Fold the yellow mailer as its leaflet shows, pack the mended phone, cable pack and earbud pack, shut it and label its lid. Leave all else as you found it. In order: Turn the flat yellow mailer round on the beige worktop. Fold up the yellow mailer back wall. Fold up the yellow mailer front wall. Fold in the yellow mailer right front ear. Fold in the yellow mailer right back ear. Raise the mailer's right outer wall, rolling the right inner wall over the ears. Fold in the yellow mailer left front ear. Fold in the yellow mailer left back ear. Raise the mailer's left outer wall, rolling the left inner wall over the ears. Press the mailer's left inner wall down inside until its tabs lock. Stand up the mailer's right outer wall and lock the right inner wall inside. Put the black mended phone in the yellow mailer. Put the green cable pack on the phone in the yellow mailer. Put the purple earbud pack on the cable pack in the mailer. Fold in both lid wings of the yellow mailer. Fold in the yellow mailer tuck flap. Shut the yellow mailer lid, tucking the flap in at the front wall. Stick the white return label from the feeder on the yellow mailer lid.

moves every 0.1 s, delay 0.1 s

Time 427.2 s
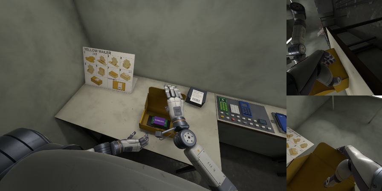C552 R530619339489549586493413549096t515488623i521614621m504607625r487606622l473606601e585629221 L494663305537547580409500542056t515489624i521418625m504418625r488418622l472416609e385608248 E518552

R496516488i500487505e495502485
R497520490i500485505l499498501
R498523492i500484506l499497502
R498526495i500482506
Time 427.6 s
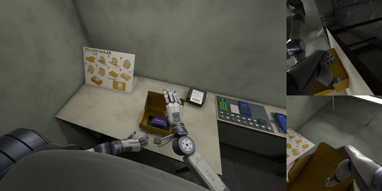C552 R528621333490548587493412547096t515488623i521612621m504607625r487606622l473607601e583630214 L494663306537546580409500542056t515489624i521418625m504418625r488418622l472416609e385609249 E518552

R499526497i500482506l499496503
R499521497i500485504l499499500
R499518495i499491502l500501499
R498517494i499496501
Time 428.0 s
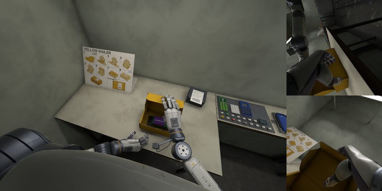C552 R527629330489549586494413549096t515488623i521601626m504607625r487606622l472603603e581630208 L494663305537547580409500542056t515489624i521418625m504418625r488418622l472416609e385608247 E518552

R499519496i499495501
R500520499i500493502
R501519501i500491502
R501514502m500497500
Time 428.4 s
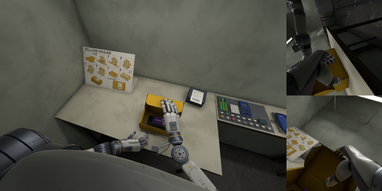C552 R527635329489549587494413548096t515488623i521605624m504610625r487609621l472604602e582630208 L494663305537547580409500542056t515489624i521418625m504418625r488418622l472416609e385608248 E518552

Ri500490502
R500507501i500490502m500495501r500496501
R500503501i499490502m500494501
R500491500i499489503r500495501
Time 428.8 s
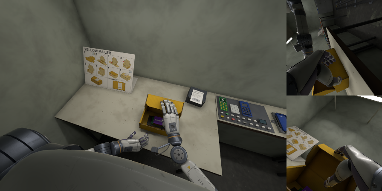C552 R527636329489549587493413548096t515488623i521602625m504609624r487609621l472604602e582630208 L494663305537547580409500542056t515489624i521418625m504418625r488418622l472416609e385608248 E518552

R500477499497500500500i499489503m500494502r500495501
R501466500495501500500r500498501e499500499
R503461502492501500500i500494501m500501500r500501500e511498513
R504463506488500499500i500498500m500503499r500502500
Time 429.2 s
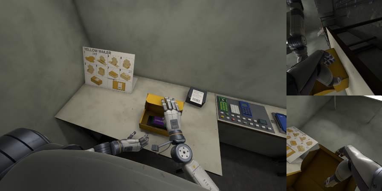C552 R527624329490554584494416554095t515488623i520592628m504604626r487605622l472604602e582630209 L494663305537547580409500542056t515489624i521418625m504418625r488418622l472416609e385608248 E518552

R505466509484499498500i500508498
R505471510483499497500i500513497
R502482506488499498500i501512497
Ri501507498
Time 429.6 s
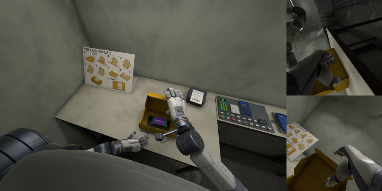C552 R529613331491570571491428569096t515488623i521603625m504606625r487607622l472604602e592625226 L494663305537547580409500542056t515489624i521418625m504418625r488418622l472416609e385608247 E518552

R499499499
R499499499500500500500
R500500500
hold
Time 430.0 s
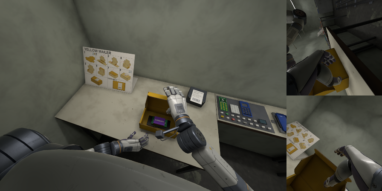C552 R529612332491571570491429570096t515488623i521605624m504606625r487607622l472604602e593625228 L494663305537547580409500542056t515489624i521418625m504418625r488418622l472416609e385608248 E518552

hold
hold
hold
hold
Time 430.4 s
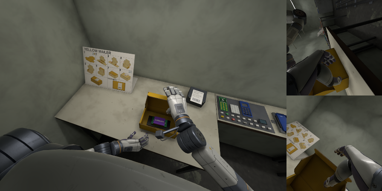C552 R529612331491571570491429570096t515488623i521605624m504606625r487607622l472604602e593625227 L494663305537547580409500542056t515489624i521418625m504418625r488418622l472416609e385608248 E518552

hold
hold
hold
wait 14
R498499503491508501500 L512502500
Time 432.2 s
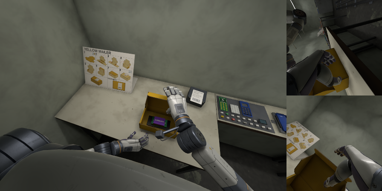C552 R529612331491571570491429570096t515488623i521605624m504606625r487607622l472604602e593625227 L494663305537547580409500542056t515489624i521418625m504418625r488418622l472416609e385608247 E518552

R496498507482515502500 L525503499
R493497510477518502500 L531504500
R493498511476519501500 L531504500
R493498512477519501500 L530504500500501500500
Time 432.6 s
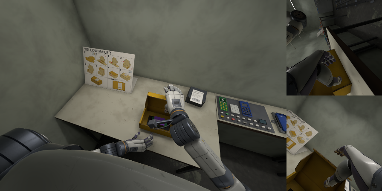C552 R527612334501585552508448585096t515488623i521605624m504606625r487607622l472604602e575629243 L503665305537547581409499542056t515489624i521418625m504418625r488418622l472416609e393616248 E518552

R494499512476518502500e450491549 L530503500
R497505511475513503500e465486543 L526502504
R499512508474507505500e485483536 L521502508
R500520505476503506500e499485526 L515501509
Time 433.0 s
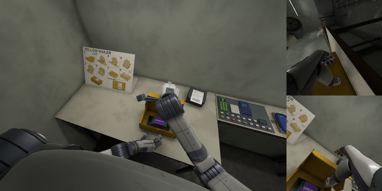C552 R526614337505598519529480594096t515488623i521605624m504606625r487607622l472604602e560624261 L515666306537546580409499542056t515489624i521418625m504418625r488418622l472416609e402623250 E518552

R501524503480501505500e507490516 L510500508
R500525496486500504500e511495506 L505500505
R497522489490500503500e512499500
R494514479493500503500e506503494
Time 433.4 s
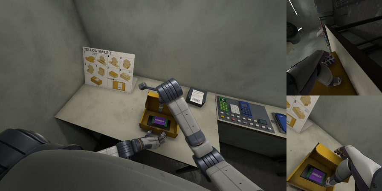C552 R525623336498600493531507595096t515488623i521605624m504606625r487607622l472604602e564622265 L518666308537547580409499542056t515488624i521418625m504418625r488418622l472416609e404624253 E518552

R491507473494500503500e506503494
R489504473492500503500e534484513
R492505476489500503500e550467528
R497511482487500503500i500499501e541470523
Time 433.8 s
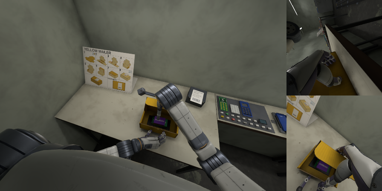C552 R521626326494598484530517594096t515488623i521607623m504608625r487607622l472604602e576616269 L518666309537547580409500542056t516488624i521418625m504418625r488418622l472416609e405624253 E518552

R499518489486500504500m500498501e522484510
R499517494489500504500i499498501m499497501e510494503 Lt499500500
R499510498i499497500e504498500
hold
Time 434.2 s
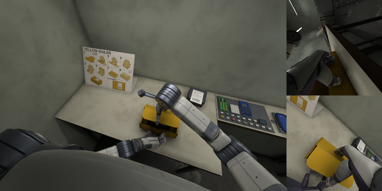C552 R520632321490594468529533590096t515488623i521606624m504606625r487607622l472604602e581612272 L518666308537547580409499542056t515488624i521418625m504418625r488418622l472416609e404624253 E518552

Ri500499500
Ri500499500
Ri500500501
Ri500501500m501499500
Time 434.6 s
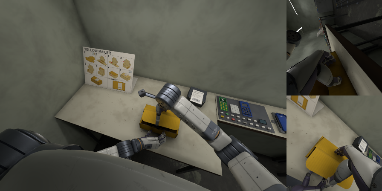C552 R520632321490594468529533590096t515488623i521605624m503606625r487607622l472604602e581612271 L518666308537547580409499542056t515488624i521418625m504418625r488418622l472416609e404624253 E518552

hold
Lt498500501
Ri501501500
Ri501502499m500500501
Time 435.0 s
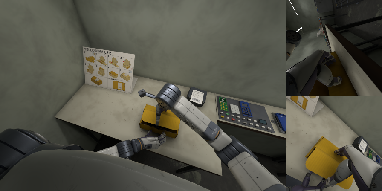C552 R520632321490594468529533590096t515488623i521604625m504605625r487607622l472604602e581612271 L518666308537547580409499542055t515488625i521418625m504418625r488418622l472416609e404624253 E518552

Rt500510502i500493501m500492501r500493500l500495503 L496499500t499493500i500507500m500507500r500507500l500506500
Ri500488501m500488500r500488500l501492505 L480494497t500490499i500512500m500512500r500512500l500511500
Rt500509501r500489500 L460489495t500489499i500512500m500512500r500512500l500511500
Rt500505500m500496500r500496500l500494503 L445484500t500489499i500512500m500512500r500512500l500511500
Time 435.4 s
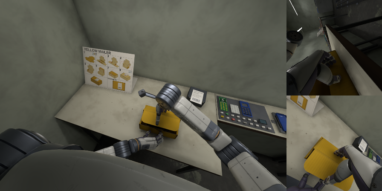C552 R520632321490594468529534590086t515496625i521596627m504597626r488598622l472599605e581612271 L513664307537547580409499542040t515481625i521426625m504426625r488425622l472424609e401622252 E518552

Rt500504500i500499499m500497500r500497500 L439481508499500500500t500490500i500512500m500512500r500513500l500511500
Rt500507501i500498500m500497500 L442480516496501501500t500491500i500507500m500505500r500498500l500510500
Rt501520501i500491501m500492500 L452482519492501501500t500495500i500505500m500506500l500506500
Rt502531499i500484501m500489500r500499500 L469486520488502502500t500497500i500503500
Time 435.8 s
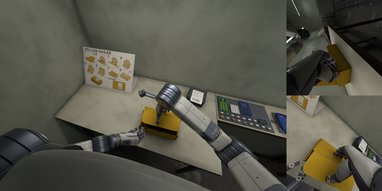C552 R520632321490594468529534590074t515504625i521592626m504594625r488594622l472594607e582612271 L488656312538552577410501544016t515469624i521439625m504438626r488432622l472437609e377599260 E518552

L482489520486502502500t500501500i500501500m500501500r500501500
Rt501512498i500491499m500492499r500489500l501490502 L488490519485502503500t501488496i500507498m500503498r500502499
Rt500504498i500491498m500489499r500481500l501482502 L492492514488502502500t500497499i500502499m500501499r500509500
Rt499498499i500493499m500490500r500481500l500482501 L495495510492501502500t501489497i500506498m500504499r500509500
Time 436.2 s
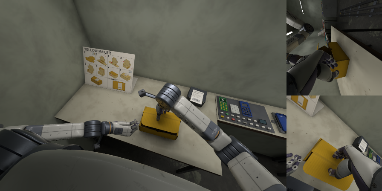C552 R520632321490594468529534590042t516524624i521579625m504582625r488584622l473584610e581612271 L482652319538566564411507546005t516462622i521444624m504441624r488433621l472438610e372583282 E518552

Rm500492500 L497498506494501501500t502485494i500508497m500505498
Ri500498500m500494500r500494500l500495500 L496498505495501501500t502481492i500510496m500506498
Rt500499500r500496500l500497500 L498497504495501501500t499508503i500495502m500497501
Rm500496500l500497500 L500498504495501500500
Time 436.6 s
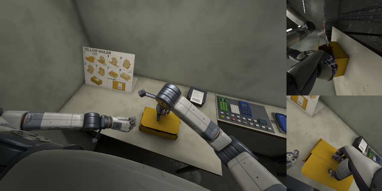C552 R520632321490594468529534590038t516522624i521574625m504576625r488571622l473573609e581612271 L480652321538572558412509546000t516455620i521446624m504446623r488440622l472438610e373576290 E518552

Rt500499500r500498500 L499498505495501500500i500495502
Rl500498500 L496498507495500501500
Rr500499500 L498497506495501501500
Rt499482501i500517501m500517500r500523500l500523498 L501497504495502500500
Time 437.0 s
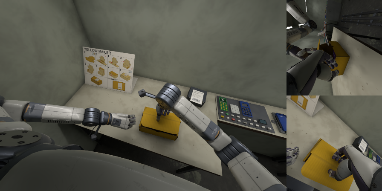C552 R520632321490594468529534590039t516521624i521574625m504575625r488569622l473571609e581612271 L480651323538576553412512546010t515465624i521441626m504441625r488440622l472438610e375569297 E518552

L499497505496501501500
Rr500520499 L495497507495500502500
Rt500497499i500501499m500502499r500503499l500501500 L494497509493500501500
Rt501496499i500502499m500502499r500502500l500501500 L494495512492501501500
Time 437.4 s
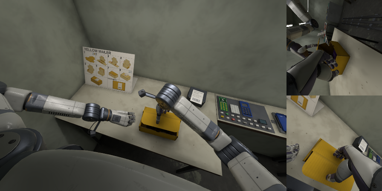C552 R520632321490594468529534590072t514504625i521590626m504591625r488592622l473593608e581612271 L478650326538580546412515546010t515465624i521441626m504441625r488440622l472438610e379560306 E518552

Rt501496500m500501500r500501500 L494495512492502502500e514475520
Rt501495500i500503500m500502500 L494495512491502503500e508482511
L494496510491501502500e505488507
L494496511490501502500e506489508
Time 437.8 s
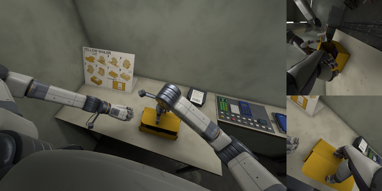C552 R520633321490594468529534590078t515500624i521592625m504592625r487593622l473594608e581612271 L476648329537585537413517546010t515465624i521441626m504441625r488440622l472438610e382553311 E518552

L498495522486502503500e517488518
L504494535481504505500e532486531
Rt500501500 L514495547480504506500e543490538
Rt500502500m500499501 L523497552482504506500e549502538
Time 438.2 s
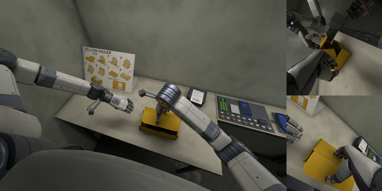C552 R520632321490594468529534590079t515499624i521593625m504593625r487593622l473594608e581612272 L477645342532594513414523546010t515465624i521441626m504441625r488440622l472438610e394547322 E518552

Rm500499501e500501499 L533499556485504506500e554516536
Rt500503500e500501498 L539501558487504506500e558527531
L542503547490503505500e554532523
Rt499502500m500498500 L543506534492502503500
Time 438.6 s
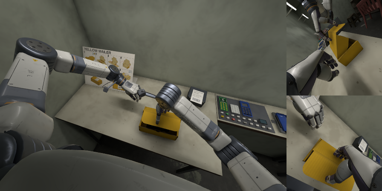C552 R520632321490594468529534590077t515501624i521593625m504593626r487593622l473594608e581612271 L492646363525597493415525546010t515465624i521441626m504441625r488440622l472438610e417556335 E518552

L542509516496501502500
Rt499502501 L543510503498500501500
L542511492
L542513487
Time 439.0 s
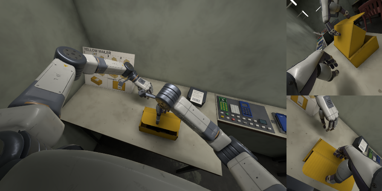C552 R520632321490594468529534590077t515501624i521593625m504593626r487593622l473594608e581612271 L508650366523597487415526546010t515465624i521441626m504441625r488440622l472438610e431562338 E518552

L539512485
L536513485
L530512485
L525512486
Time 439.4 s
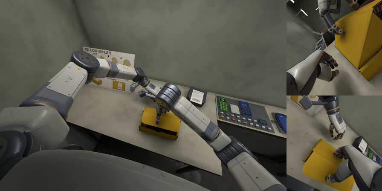C552 R520632321490594468529534590076t515501625i521593625m504593626r487593622l473594608e581612271 L525655359523597488415526546010t515465624i521441626m504441625r488440622l472438610e443568339 E518552

L518510486
Rt500502499 L512508487
L504505488
L499502489
